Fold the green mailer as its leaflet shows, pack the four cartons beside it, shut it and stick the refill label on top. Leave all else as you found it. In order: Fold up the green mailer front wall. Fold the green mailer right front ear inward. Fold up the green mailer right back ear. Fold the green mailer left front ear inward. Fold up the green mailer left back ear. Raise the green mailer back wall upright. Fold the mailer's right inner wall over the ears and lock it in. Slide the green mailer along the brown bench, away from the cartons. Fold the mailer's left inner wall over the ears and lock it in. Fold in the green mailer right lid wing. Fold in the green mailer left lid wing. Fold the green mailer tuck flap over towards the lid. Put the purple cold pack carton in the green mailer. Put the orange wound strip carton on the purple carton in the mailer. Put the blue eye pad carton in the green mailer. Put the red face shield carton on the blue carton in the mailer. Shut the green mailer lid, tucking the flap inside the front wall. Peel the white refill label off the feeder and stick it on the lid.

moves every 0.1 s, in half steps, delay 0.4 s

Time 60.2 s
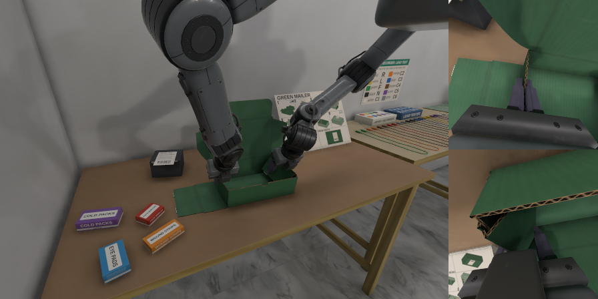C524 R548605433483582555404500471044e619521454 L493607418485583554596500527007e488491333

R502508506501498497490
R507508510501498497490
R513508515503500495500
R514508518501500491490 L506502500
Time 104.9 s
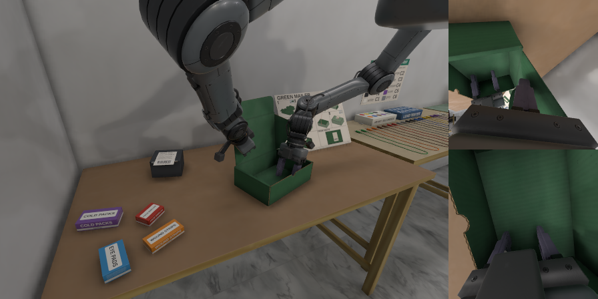C524 R559614431479597484438500578056e644525465 L519583430527568568444454569000e492491322

L557456450475494502540
L560438459477496501540
L554426472479496499540
L535412491483498493530
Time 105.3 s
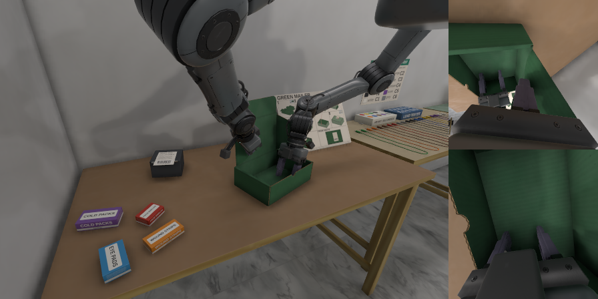C524 R559614431479596484438500578056e644525465 L524581424523576561442461571000e491489320

L517404507488500489500
L502402520490502489500e474472536
L493406530489502487500
L481420544485502486500
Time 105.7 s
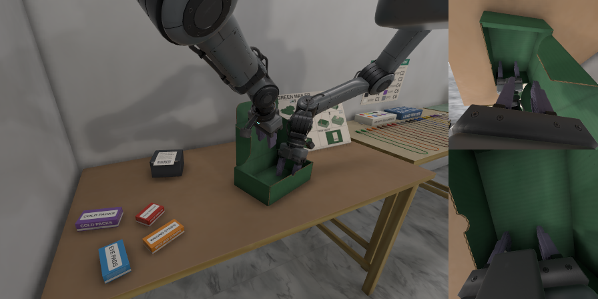C524 R559614431479596484438500578056e644525465 L536566417522585548439474574042e489484318

L472436555483502487500
L466458564486500488500
L465476562486500490500
L474486548489500491500
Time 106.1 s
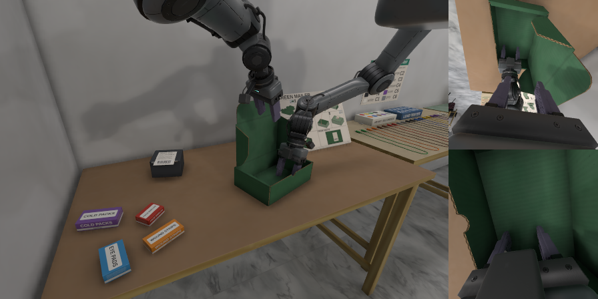C524 R559614431479596484438500578056e644525465 L535546422530586542437485576051e484478325

L481492533494500494500
L492498515
hold
L499500498
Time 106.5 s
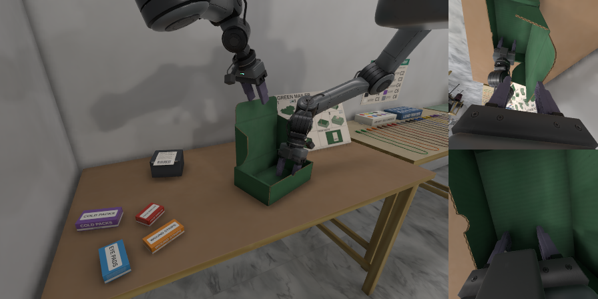C524 R559614431479596484438500578056e644525465 L528537436538587532437499578051e481479342

hold
hold
hold
hold
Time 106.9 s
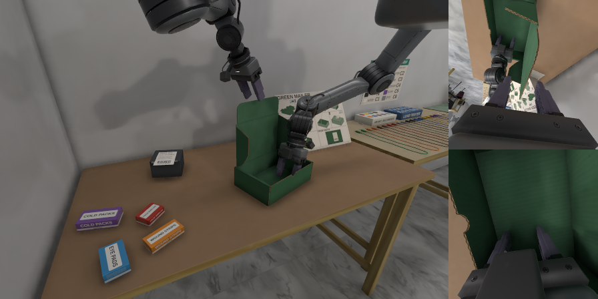C524 R559614431479596484438500578056e644525465 L526537439540587531437502578051e480480347

L500500500
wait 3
L504528501
L507554502497500499500
L509564501497498499500
L509558503
L506536500
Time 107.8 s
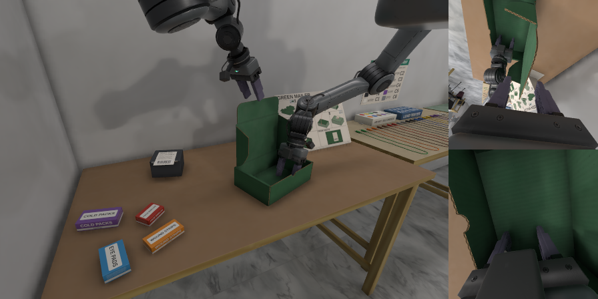C524 R559614431479596484438500578056e644525465 L526536439540587531437501577051e480480347

L502512499
hold
hold
L502500499500500500460
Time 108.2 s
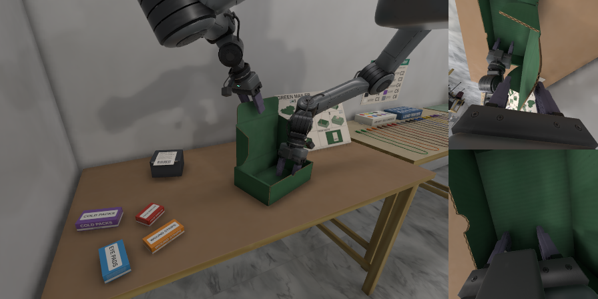C524 R559614431479596484438500578056e644525465 L527549440540587530436503577051e482485348

L502500499500500500460
L502500499500500500460
L502500499499500498460
L500500500499500498468
hold
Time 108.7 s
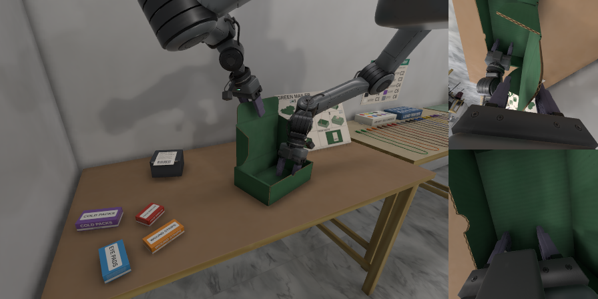C524 R559614431479596484438500578056e644525465 L528550440540587530436503577051e483486348

hold
L501500497
L500502500503500503500
L492502509520498517500
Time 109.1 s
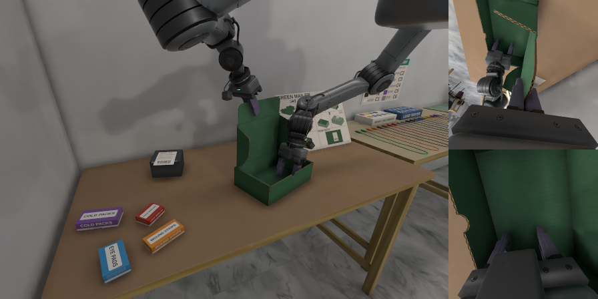C524 R559614431479596484438500578056e644525465 L528550440540586530436503577007e483486348

L483506520538498532500
L481512525546498538500e507502437
Re499500503 L481516527548498539500e514506432
L483522526550500538500e522516432
L483526526548500539500
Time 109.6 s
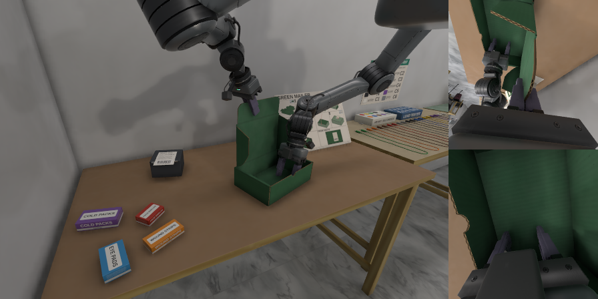C524 R559614431479596484438500578056e644525465 L527550441536586535437495577007e483486345

L485532524548498537500e544552448
L485538524548498537500e553566464
L482542523548498537500e556572484
L482546523546498538500e556574505
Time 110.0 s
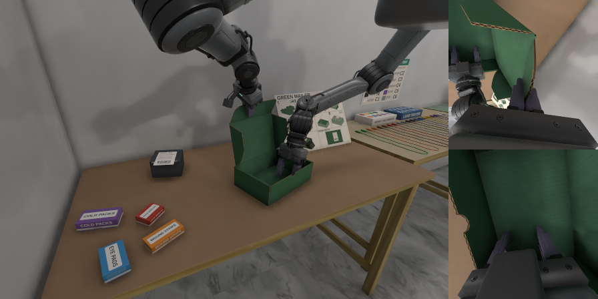C524 R559614431480597484438500579056e643525466 L522552447512576564445451568007e486487332

L484550522546498538500
L487550517543498535500
L498526501521496519500
L512498484492496494500
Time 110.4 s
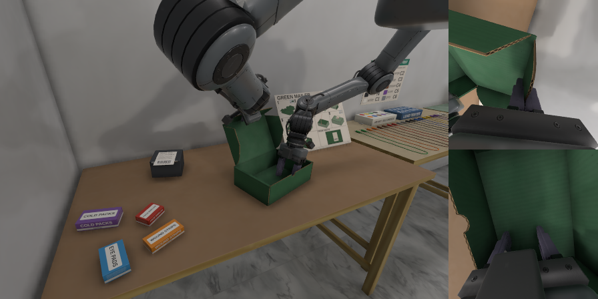C524 R559614431479597484438500579056e643525466 L518558452493548588465417543007e496499324

L522474472467496475500
L531462465454498462500
L537460459450500457500
L537462459451502459500
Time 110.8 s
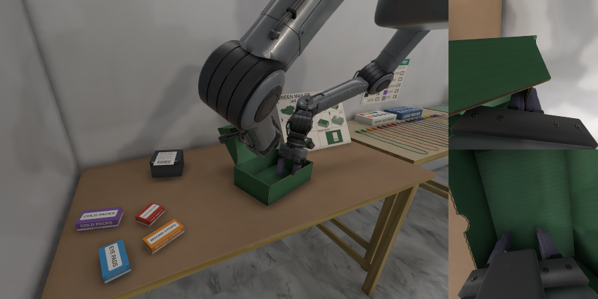C524 R559614431479596484438500579055e643525465 L514565456486518597487402516007e505511328

L528476470468502473500
hold
L506500498499500496500
L504502499
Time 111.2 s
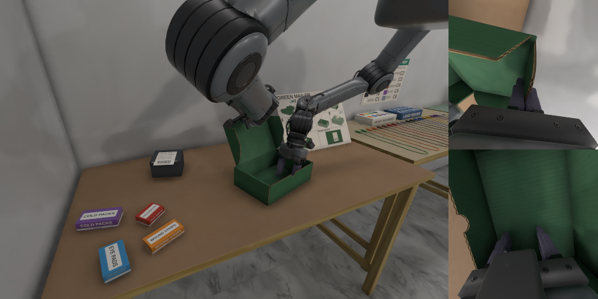C524 R559614431479597484438500579055e643525466 L519557449492549587464418544007e496498322

hold
L504502499502500499540
L504502499501500497540
L504502501499500498540
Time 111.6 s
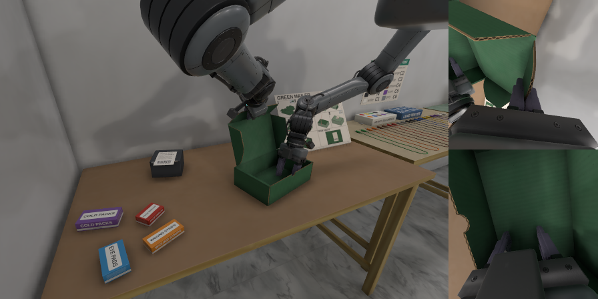C524 R559614431479597484438500579055e643525466 L522554446499562579455429555007e492492322

L504502501499500498540
L504502501501500497540
L500502500500500500540
L499500498500500500540
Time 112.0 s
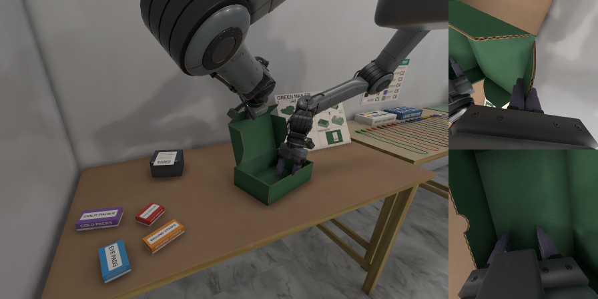C524 R559614431479597484438500579055e643525466 L523554445499562579455429555007e492492322

L501500497500500500532
hold
hold
hold
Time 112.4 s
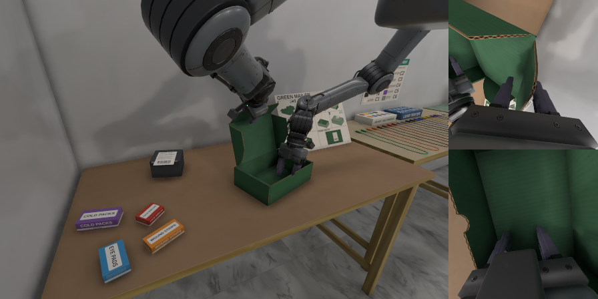C524 R559614431479596484438500579055e643525466 L523554446499562579455430555047e492492322

hold
R508514499 L502498499
R511480501 L517482482503500501500
R511436501 L535462459505500503500
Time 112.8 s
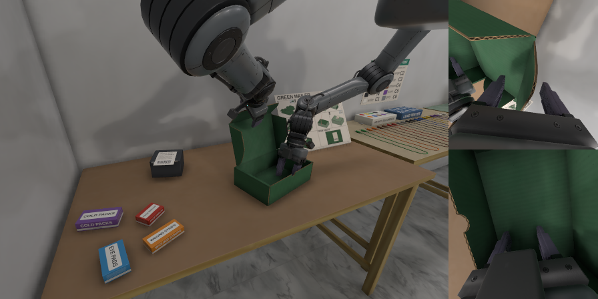C524 R559614431479596484438500579055e643525466 L523554445499562579455430555079e492492322

R508404498 L541458445503502503500
R510400499 L533462441
R535416503 L521486428489500491500
R566440510 L505514412474500477500
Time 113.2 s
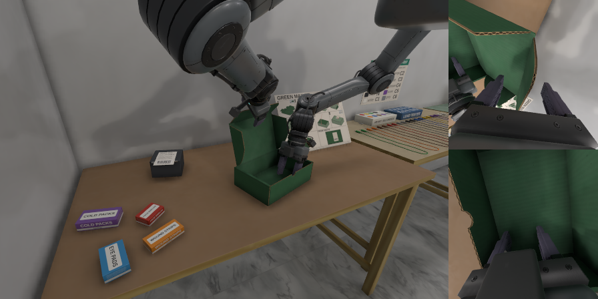C524 R560610431480597484438500579056e644525466 L525551443499561579455429554079e492491321

R591468534501500502500 L494532403465500469500
R602488562501500504500 L487540401461500471500
R604498582504500505500 L482550407459494484500
R593498592502500508500 L476560413456488502500
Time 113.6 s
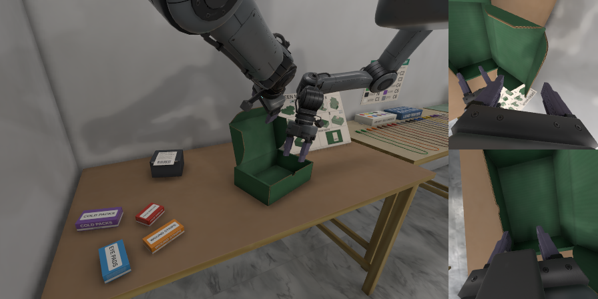C524 R566591432479597484438500579056e649524469 L532546427502565576453433558079e491481311

R573484596503498510500e605432540 L468566420456486514500
R553466599504498511500 L457566426456486519500
R529450589504500511500 L440562431463496521500
R512440576503500510500 L420558434469508522500
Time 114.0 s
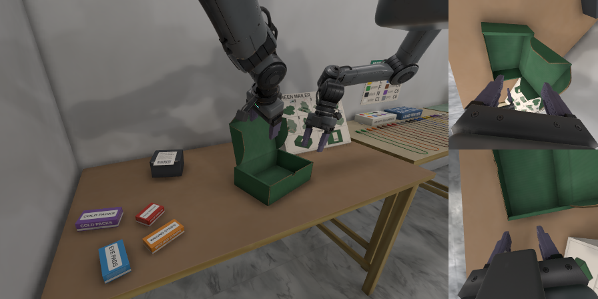C524 R587588446476596486438496579056e672518476 L529555407511583555442460571079e489465306

R501432567503500510500 L401552435472516524500
R497424568503500510500 L389544443474520523500
R498428566502500508500 L386536459479518519500
R495438556502500508500 L381530471482516516500
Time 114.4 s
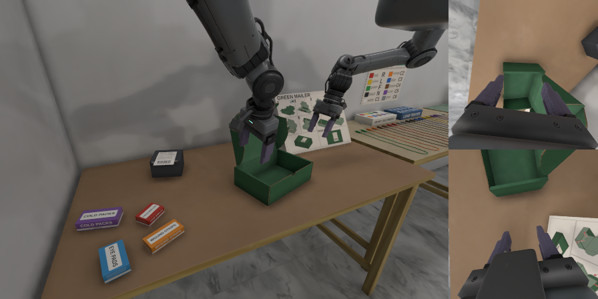C524 R597579466468594488439489578056e691503484 L518568391496596529443474578079e489468308

R496454539502500506500 L376524481484514516500
R498470528501500504500 L375522492486512515500
R499484515 L373520497485510513500e490520526
L371518498487510513500
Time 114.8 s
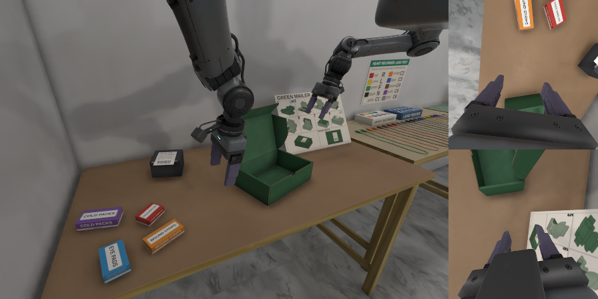C524 R597563481462592490439483578056e696493490 L494578379484598513458481589079e489467308

R498500501 L371518498488512514500
L374520494487512513500
L374520499487512513500
L372520500488512514500
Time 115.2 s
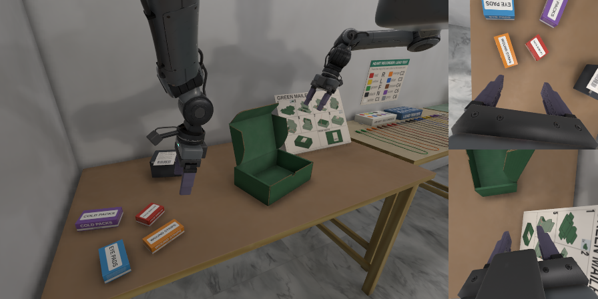C524 R596557486460591491440481578056e698488491 L466583378475597504468487594079e487471312

L386518499487510513500
L403514498489508512500
L429510500492506509500
L451508499496504506500
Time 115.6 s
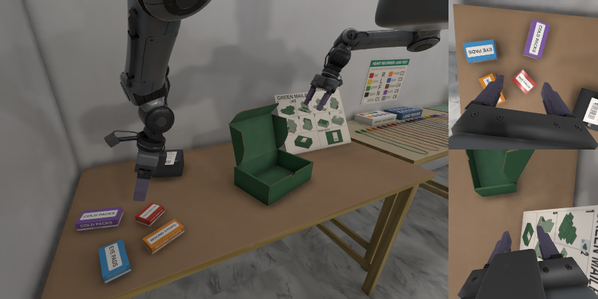C524 R596557486460591491440481578056e697488491 L437587377466594498478494597079e486477320

L473504500
L491502499499502503500
hold
hold
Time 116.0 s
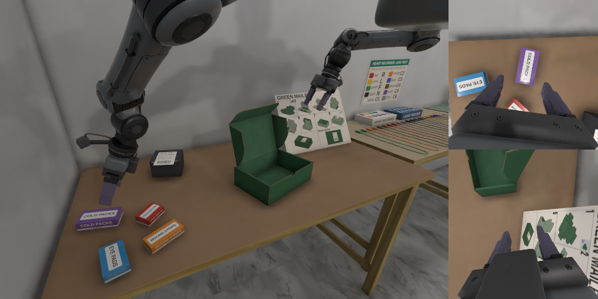C524 R596557486460591491440481578056e697488491 L418590376460591493484500599079e484484330

hold
hold
R498500501
R496500501
